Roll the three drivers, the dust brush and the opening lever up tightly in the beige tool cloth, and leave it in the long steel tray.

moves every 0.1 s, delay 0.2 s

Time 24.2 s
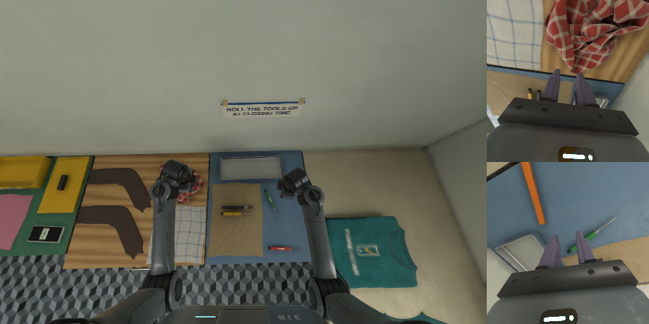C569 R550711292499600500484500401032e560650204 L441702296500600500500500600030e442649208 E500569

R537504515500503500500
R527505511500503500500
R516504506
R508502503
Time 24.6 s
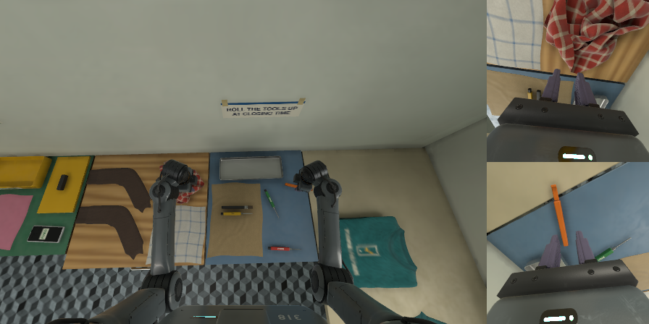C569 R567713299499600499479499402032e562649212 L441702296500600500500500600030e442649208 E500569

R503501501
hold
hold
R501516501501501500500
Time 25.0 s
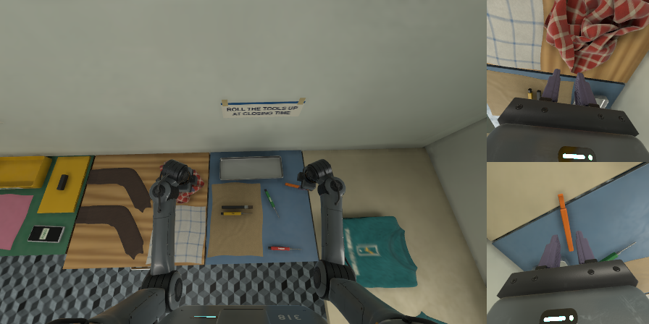C569 R571714301500600499478499403032e564649214 L441702296500600500500500600030e442649208 E500569

R501532502
R502532500500501500500e513499504
R501523501e507499503
R500512501
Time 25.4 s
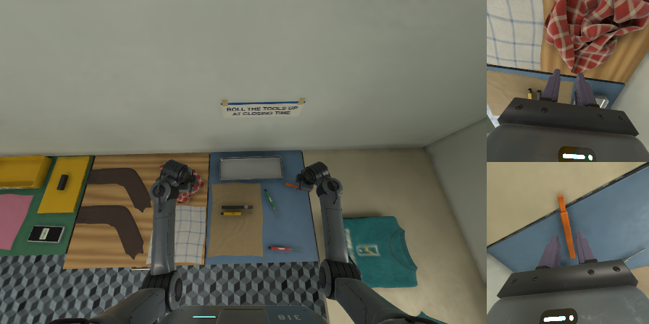C569 R571722301500600500477500403032e568649215 L441702296500600500500500600030e442649208 E500569

R500504500
hold
R500500499500500500468
hold
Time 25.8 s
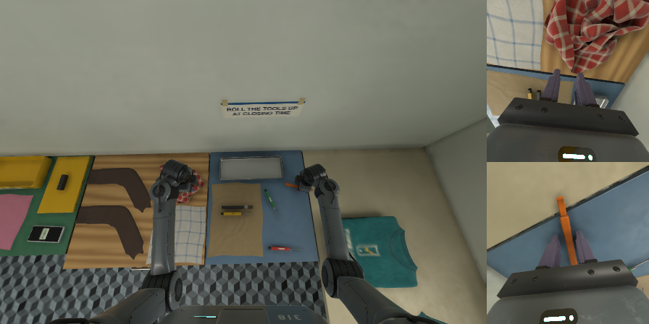C569 R571727301500600500476500403032e570648216 L441702296500600500500500600030e442649208 E500569

hold
hold
hold
hold
hold
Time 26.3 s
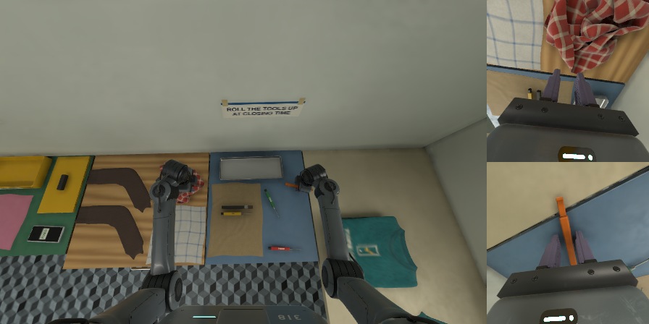C569 R571727301500600500476500403024e570648216 L441702296500600500500500600030e442649208 E500569

hold
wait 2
R492488497
R483476492
R471475485500498500500
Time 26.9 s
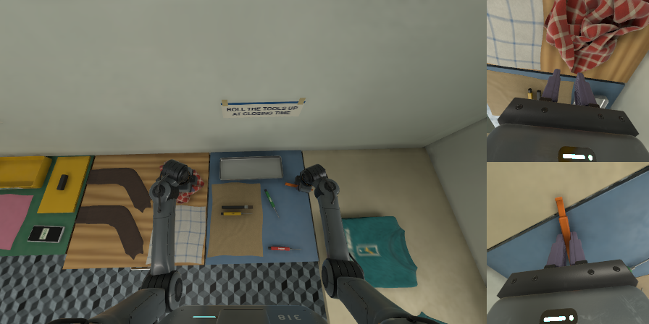C569 R571727301500600500476500403013e570648216 L441702296500600500500500600030e442649208 E500569

R463479480499497500500
R457484478499496500500
R455489477500496500500
R455492476500495500500
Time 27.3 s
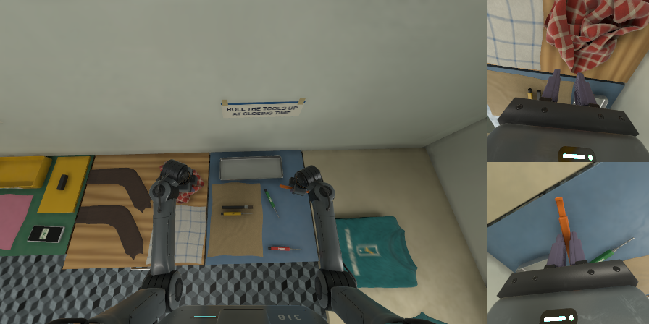C569 R560717295500600500479500402013e564649208 L441702296500600500500500600030e442649208 E500569

R455495476500495500500
R454497477500496500500
R454499477499496501500
R455501477499495501500
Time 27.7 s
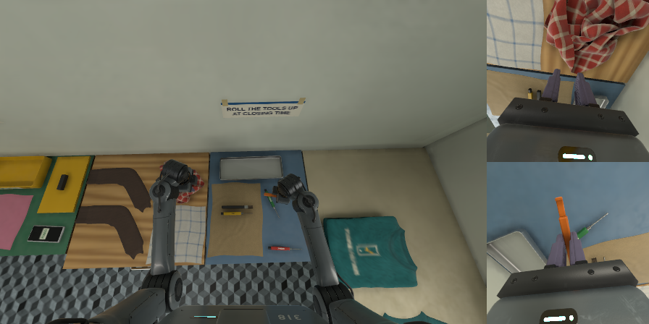C569 R540713285500600501486501401013e563650199 L441702296500600500500500600030e442649208 E500569

R454502476500495500500
R455505476500495500500
R455507477500496501500
R455511478500496501500
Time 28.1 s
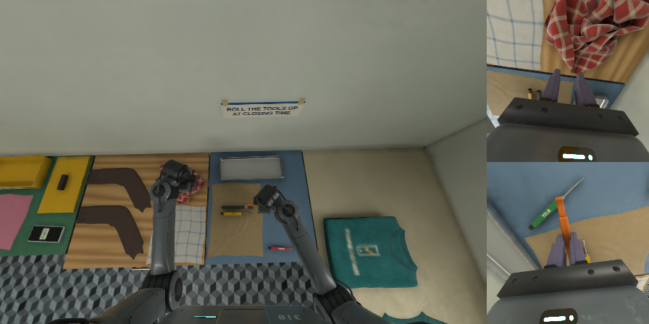C569 R519713274501600500492500400013e564649198 L441702296500600500500500600030e442649208 E500569

R457515479500496500500
R465517482500497500500
R474519487
R485519492
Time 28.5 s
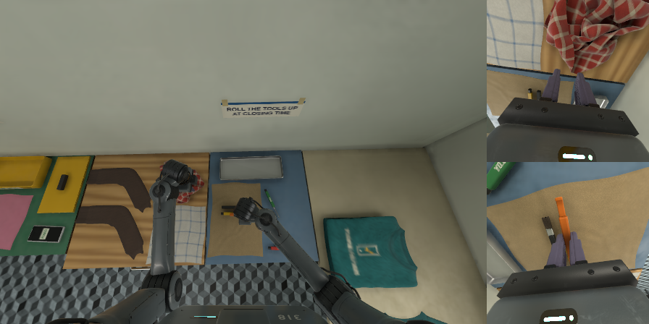C569 R499718264501600500499500400013e564650204 L441702296500600500500500600030e442649208 E500569

R493516496
R498509499
hold
hold
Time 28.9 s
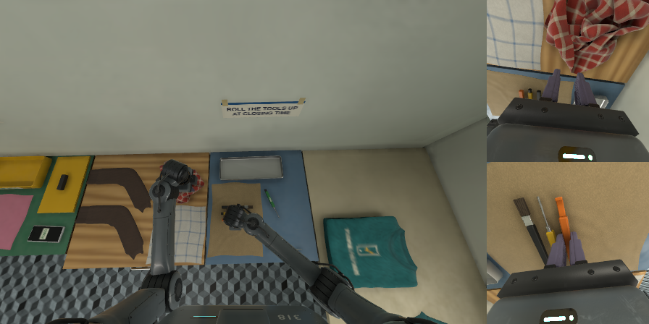C569 R492726260501600500500500400013e561649208 L441702296500600500500500600030e442649208 E500569

R500500500500499500514
R500500500500499500505
hold
hold
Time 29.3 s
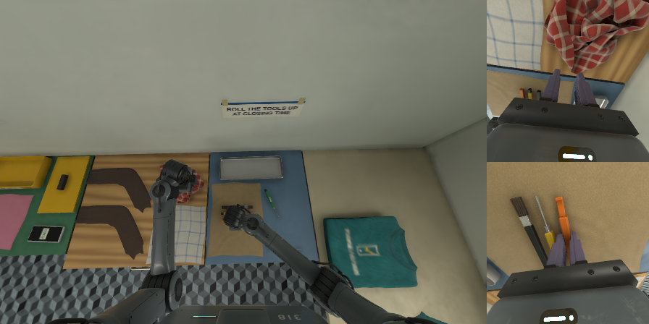C569 R491727260500600500501500400013e562649208 L441702296500600500500500600030e442649208 E500569

hold
hold
R501498500
R505486503500501500500
R511474506500503500514
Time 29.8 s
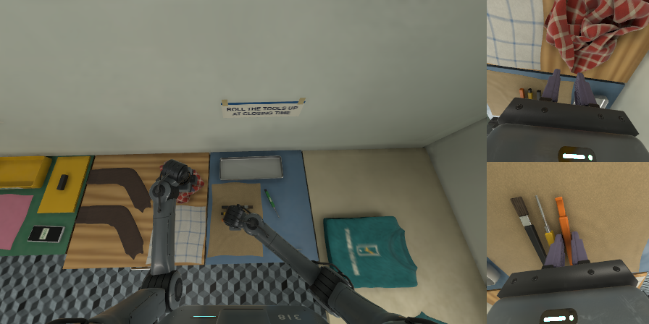C569 R491727260500600500501500400018e562649208 L441702296500600500500500600030e442649208 E500569

R516475508500509500500
R518483509499515500500
R520488511499518500500
R521490512500519500500
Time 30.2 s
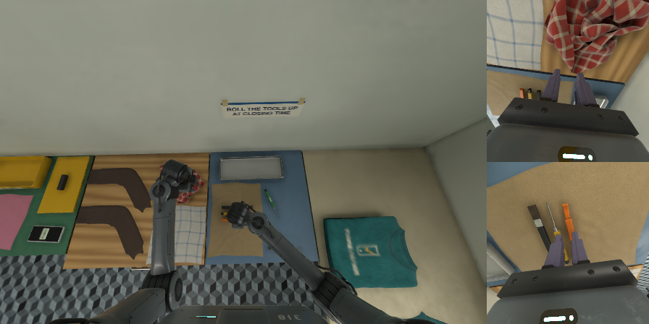C569 R496718262500600500494500400018e563650204 L441702296500600500500500600030e443649208 E500569

R522492512500518499500
R523493512500518499500
R523494513501519500500
R523496512500518500500
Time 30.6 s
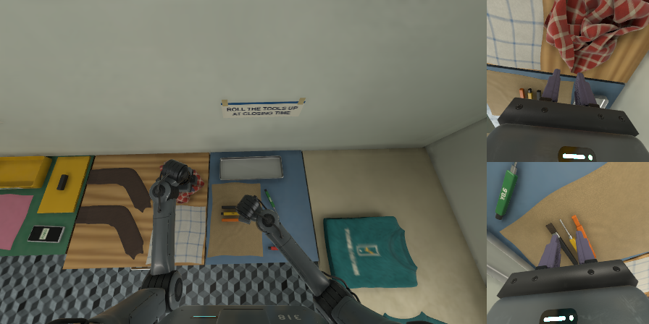C569 R505713267500600500467500406032e563650200 L441702296500600500500500600030e443649208 E500569

R523498512500518500500
R522498513500519500500
R523499513500518499500
R523500513500518499500
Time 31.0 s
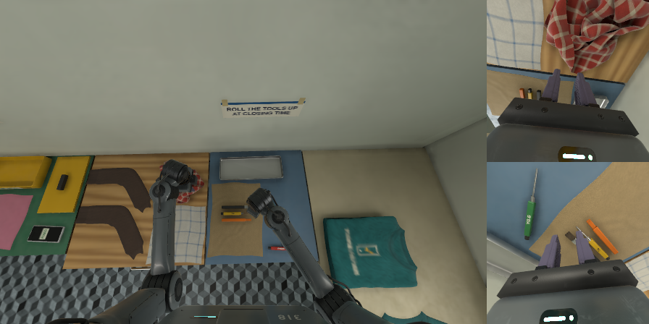C569 R515711273500600500441500419032e564649197 L441702296500600500500500600030e442649208 E500569

R524501513500518500500
R523502512500518500500
R520504510500518500500
R517506509501516500500
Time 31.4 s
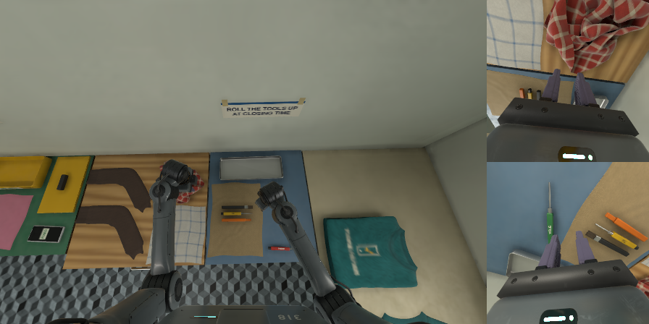C569 R527711279500600499419499442032e563649197 L441702296500600500500500600030e442649208 E500569

R512505507501510499500
R507502503500504499500
R502501501500501500500
R500500500
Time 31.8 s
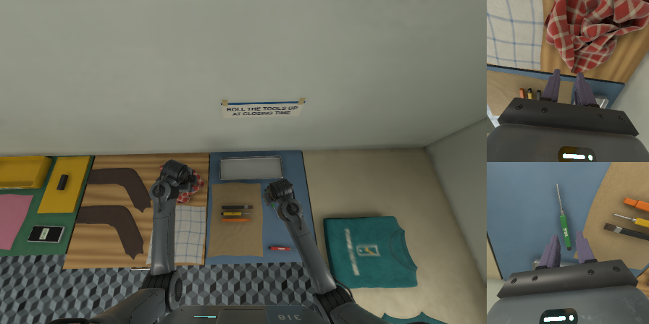C569 R533713283500600500409500458032e563649197 L441702296500600500500500600030e442649208 E500569

R500500500500500500500
hold
R500503500
R500517500
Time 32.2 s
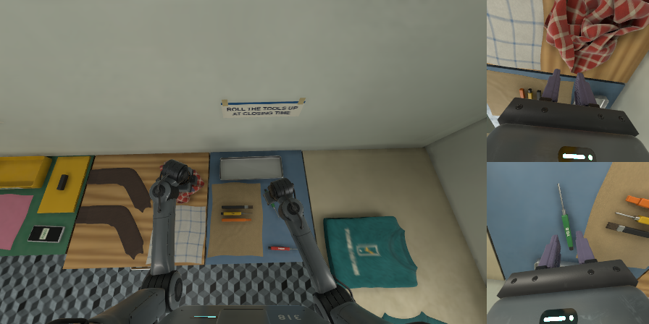C569 R534713283500600500409500459032e563649198 L441702296500600500500500600030e442649208 E500569

R501530500
R501530500
R501523500
R500512500
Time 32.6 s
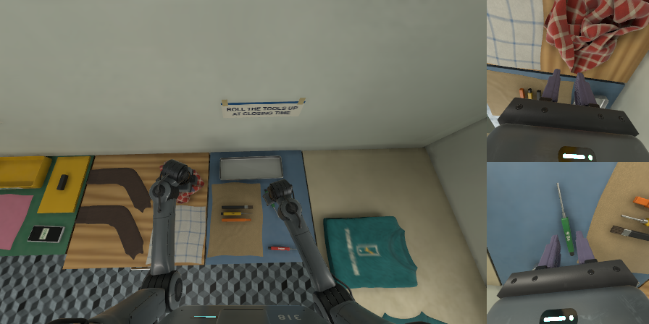C569 R534721283500600500409500459032e563650199 L441702296500600500500500600030e442649208 E500569

R500503500
hold
R500500500500500500468
hold
hold
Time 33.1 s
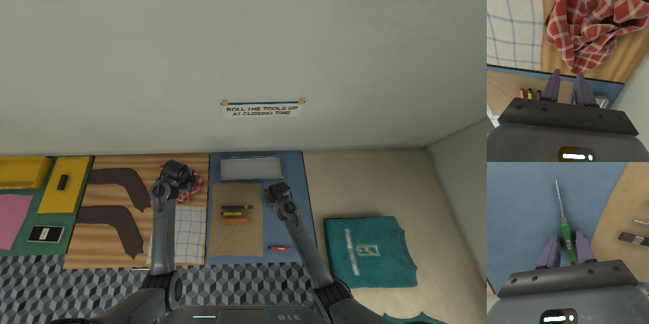C569 R534727283500600500409500459032e562650200 L441702296500600500500500600030e442649208 E500569

hold
hold
hold
hold
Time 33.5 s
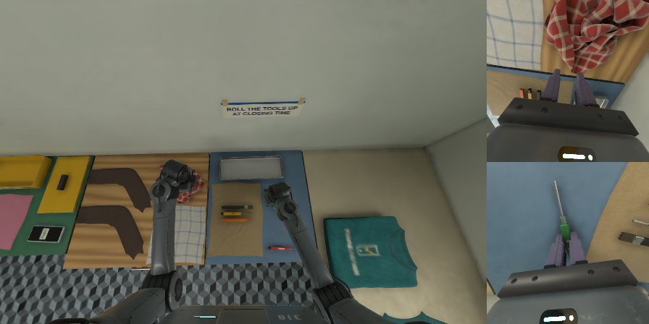C569 R534727283500600500409500459013e562650200 L441702296500600500500500600030e442649208 E500569

hold
R496487499500498500500
R490475498500495500500
R485475498500490500500
R482481497500484500500
R479485497500482500500
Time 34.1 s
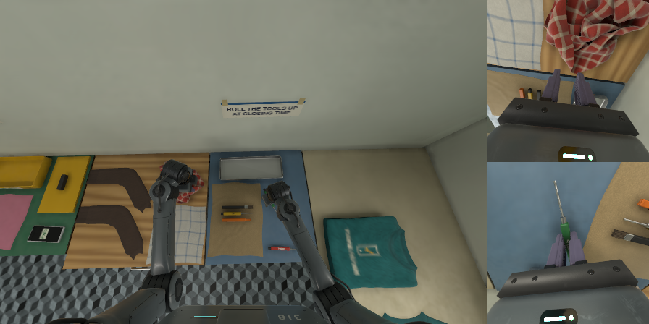C569 R531720282500600500411500454013e563650199 L441702296500600500500500600030e442649208 E500569

R477489496500481500500
R476491496499481500500
R475493496499482500500
R474495496500482500500
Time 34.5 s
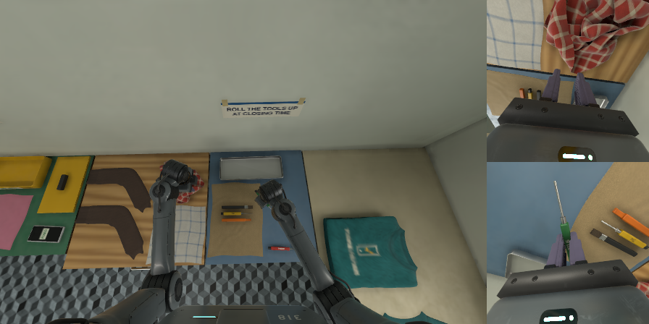C569 R523714281500600500425500434013e563650200 L441702296500600500500500600030e442649208 E500569

R474497495500481500500
R475499495500481501500
R474500496500482501500
R474502496500482500500
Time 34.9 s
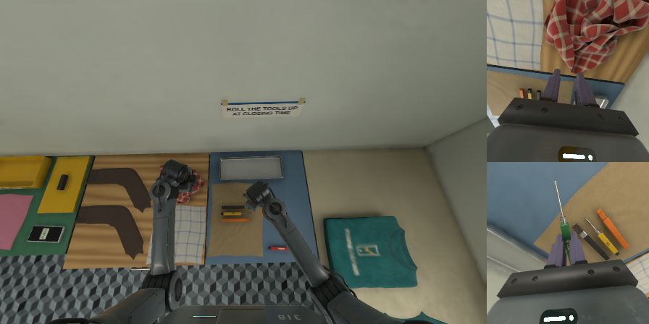C569 R511712279501600500450500413013e560650205 L441702296500600500500500600030e442649208 E500569

R474504496500481500500
R475507496500481500500
R477510496500482500500
R479513496500484501500
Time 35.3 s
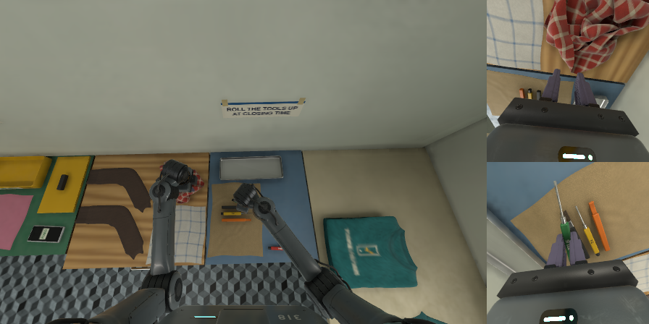C569 R500713277500600500473500404013e558649208 L441702296500600500500500600030e442649208 E500569

R481516496500486501500
R487518497500492500500
R494517499
R498510500
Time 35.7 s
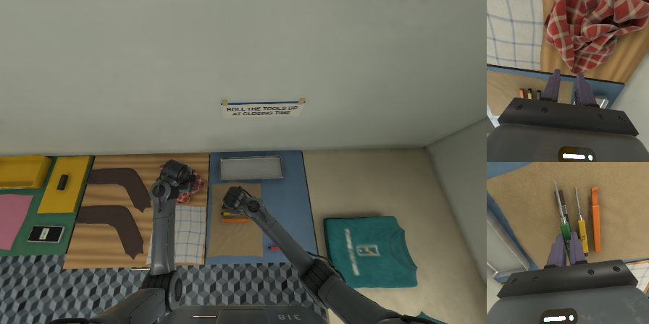C569 R491719275500600500498500400013e555649214 L441702296500600500500500600030e442649208 E500569

hold
hold
hold
R501500500500500500515
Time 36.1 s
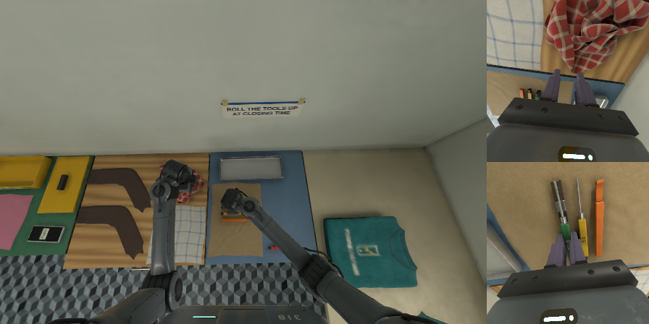C569 R489723275500600500500500400013e554648217 L441702296500600500500500600030e442649208 E500569

R500500500500500500505
R500500500
hold
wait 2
R501498499
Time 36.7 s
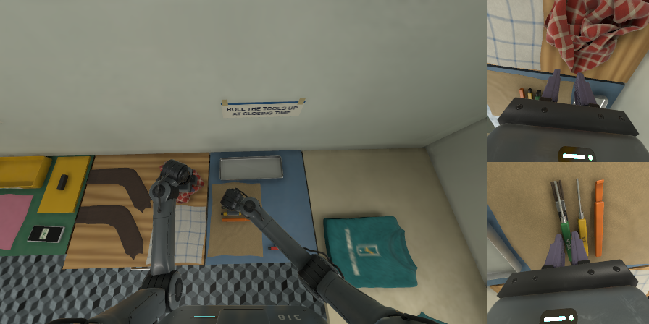C569 R489723275500600500500500400018e554648217 L441702296500600500500500600030e442649208 E500569

R506487494
R514476488500500500514
R526475479
R535480471500501500500
R541486466
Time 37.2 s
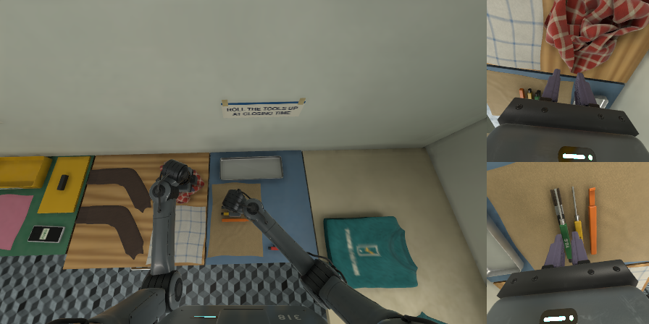C569 R493716271500600500500500400018e559650207 L441702296500600500500500600030e443649208 E500569

R542491464499501500500
R542495464
R542497464500501499500
R542499465500502499500
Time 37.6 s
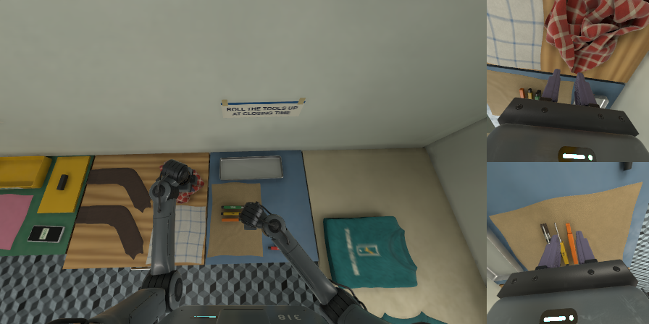C569 R509711259499600500499500400032e568649192 L441702296500600500500500600030e443649208 E500569

R542501465
R542503465500501500500
R541504466500501500500
R534506472
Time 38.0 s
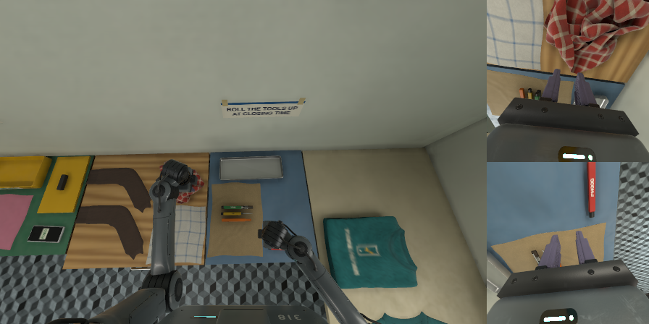C569 R530710241500600500497500400032e587639170 L441702296500600500500500600030e443649208 E500569

R524508479500501500500e520482484
R514506488e512488490
R507503494e506494496
R503501498e503498500
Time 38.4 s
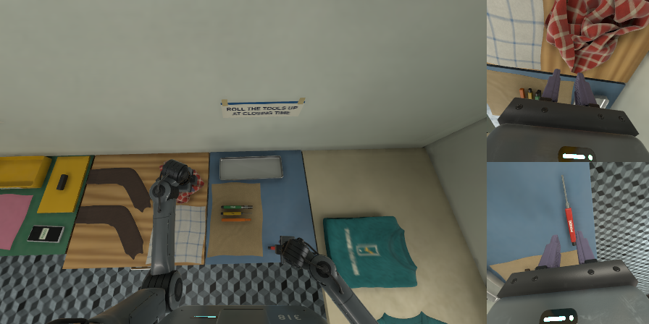C569 R542713230500600500495500400032e596632163 L441702296500600500500500600030e443650208 E500569

Re501500501
hold
R500500500
R500503500
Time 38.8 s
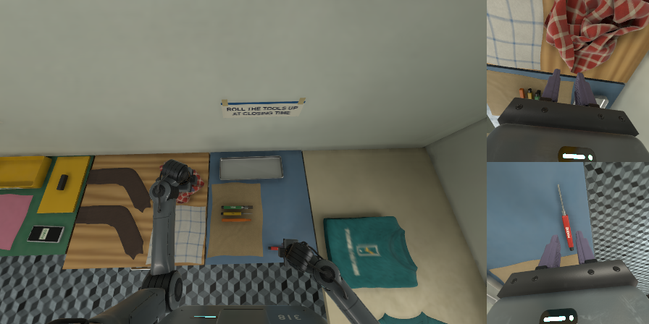C569 R544713229500600500495500400032e598630162 L441702296500600500500500600030e443649208 E500569

R500516501
R500530501500499500500
R500531501
R501523500
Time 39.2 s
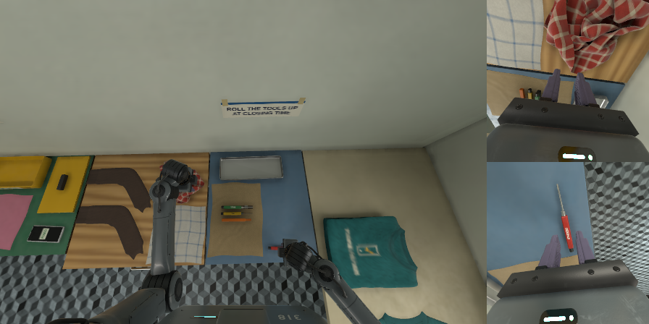C569 R544716229500600500495500400032e599630164 L441702296500600500500500600030e443649208 E500569

R500512499
hold
hold
R500500500500500500468
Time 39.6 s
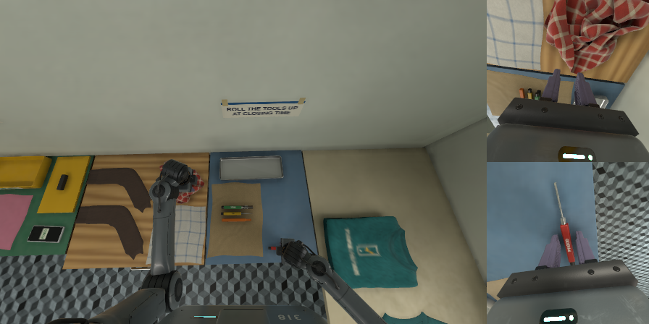C569 R545727229500600500496500400032e601632170 L441702296500600500500500600030e443649208 E500569

hold
hold
hold
hold
hold
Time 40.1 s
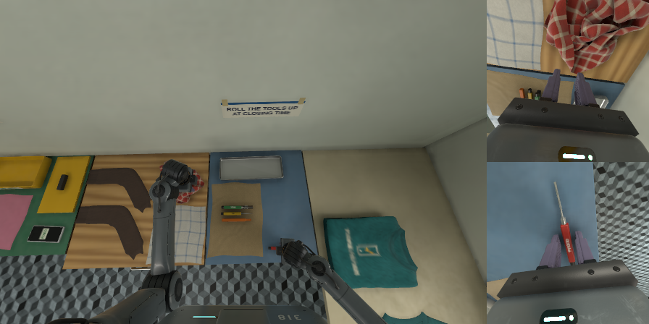C569 R545727229500600500496500400015e601632170 L441702296500600500500500600030e443649208 E500569

hold
hold
R494486504
R486474509
R475473517
